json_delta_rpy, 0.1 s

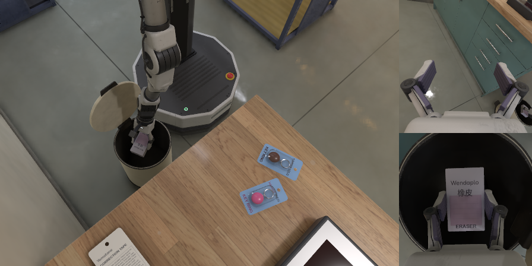R 214 -444 351, 19 -40 -90, -90 -43 0, 59. L 580 317 962, 78 -53 -32, -46 -84 28, 96. Camera 710 -659 1593, -27 32 -91, 67 74 6

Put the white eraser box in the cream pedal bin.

{"right": {"grip": 0.58}}
